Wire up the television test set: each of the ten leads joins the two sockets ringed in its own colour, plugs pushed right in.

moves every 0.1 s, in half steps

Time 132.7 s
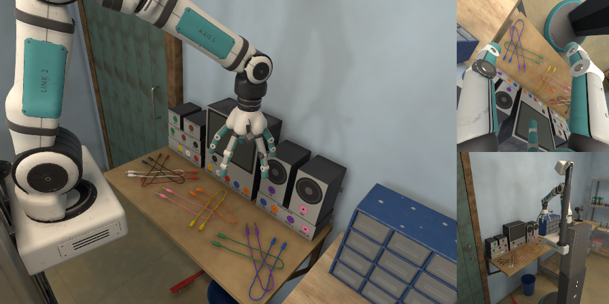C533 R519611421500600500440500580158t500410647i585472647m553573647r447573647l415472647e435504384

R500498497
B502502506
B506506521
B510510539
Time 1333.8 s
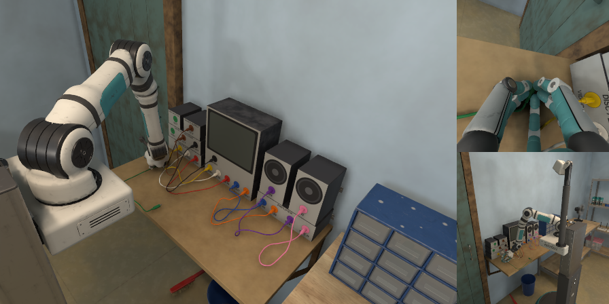C533 R428706542480570568597521507014t500484647i514495647m510512647r496513645l488492645e434564470

Rr493500503l495505502
Rr492501503
Rr491500503l494506503
R500506497r491500503
R500508497r490499503l493507503
R500510497r489499503
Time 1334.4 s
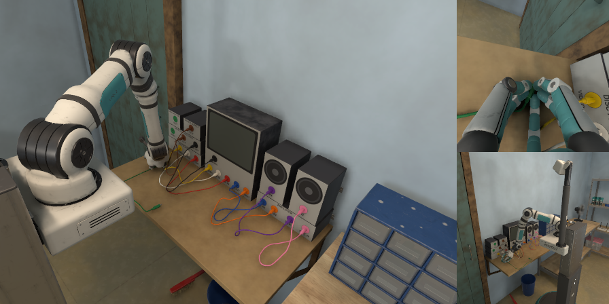C533 R428706542480570568597521507015t500484647i514495647m510512647r495514646l488491646e434565470

Rl492508502
R500510497r488499503
Rr487499503l491509503
Rl491510503
R500512497r486498503l490510503
Rr485498503l490511503
R500510497r484498503l489511503
R500506497l489512503
R500498497r483497503l489513502
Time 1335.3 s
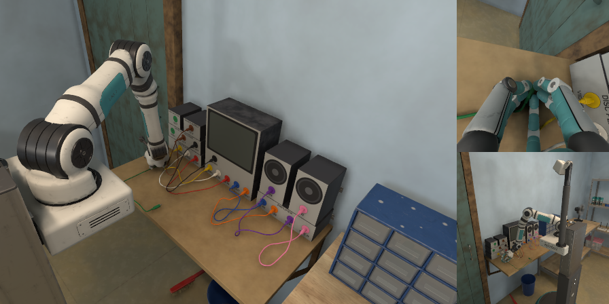C533 R428705543480570568597521507016t500484647i514495647m509513647r492514647l486492647e434564470

R501490496l489514502
R500484494r485496501l491514501
R502490493r489494500
R502496493r493492498l499511498
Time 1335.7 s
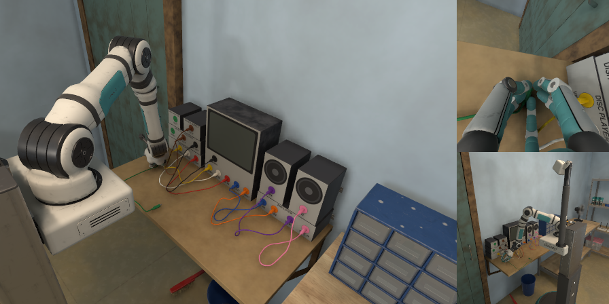C533 R428703543480570568597521507022t500484647i514495647m509513647r483518650l477496650e434562469

Rr496491497l502511497
Rr498490496l504510496
Rr500489496l505510496
Rr501488495l507510495
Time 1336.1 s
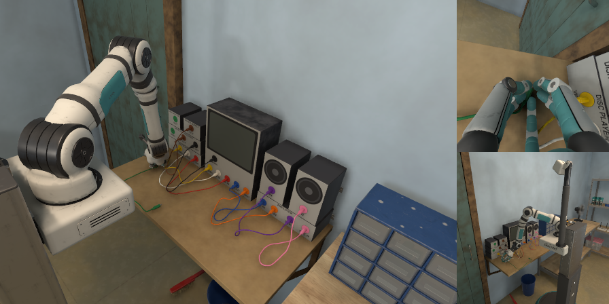C533 R429703542480570568597521507021t500484647i514495647m509513647r484518650l477496649e434562469

Rr502487495l508509495
Rr503486494l509509495
Rr503485494l509509495
Rr503485494l510509494
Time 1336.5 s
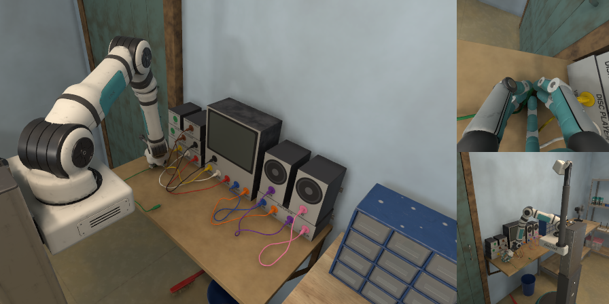C533 R429703542480571568597521507019t500484647i514495647m509513647r487516648l481495648e434562469

Rr503485494
Rr503485493l509510494
Rl509511494
Rl509512494
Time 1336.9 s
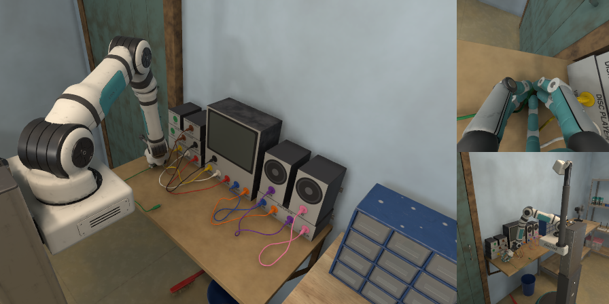C533 R429703542480571568597521507016t500484647i514495647m509513647r491514647l484493647e434562469

Rr501485494
Rr500485493
Rl507513494
hold
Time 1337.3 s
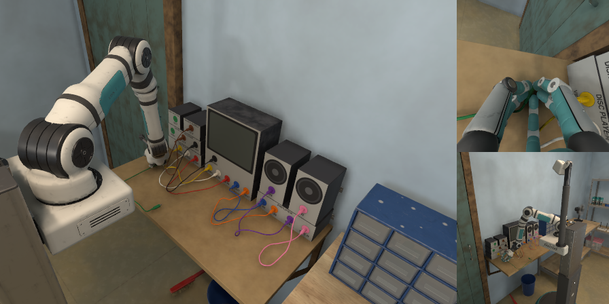C533 R429703542480571568597521507016t500484647i514495647m509513647r492514647l485493647e434562469

R499494499r499485494
R499490499l507514494
R497476497500504500500r498484494
R494462497500506500500r498484493l507515494
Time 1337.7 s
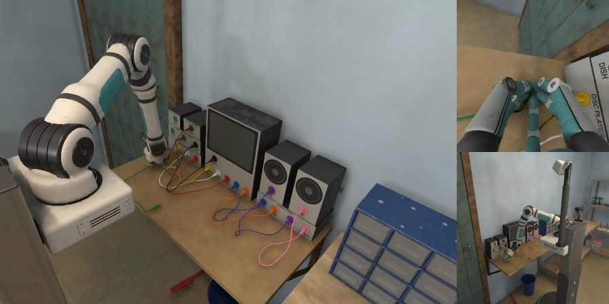C533 R428699542481571568598522505016t500484647i514495647m509513647r492514647l485493647e433559468

R493448501500510500500
R491442503500514500500
R491440508500522500500r498483493
R494444511500528500500l507516494
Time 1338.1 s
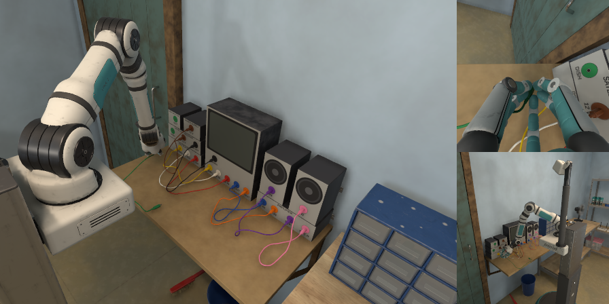C533 R427687544490571570597522492016t500484647i514495647m509513647r492514647l485493647e428549464

R496454513501532501500r497483493
R497466514500536500500
R500474517501536499500l507517493
R501478518501536499500
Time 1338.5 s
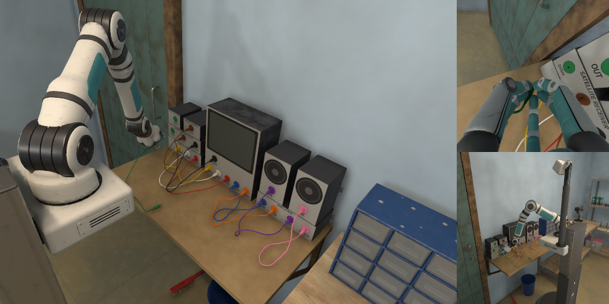C533 R427681548509570571592522467016t500484647i514495647m509513647r492514647l485494647e420543462

R502484517500536500500r497482493
R502488517500534500500
R507492519501534499500r496482492l507518492
R508494520501536499500r496481492
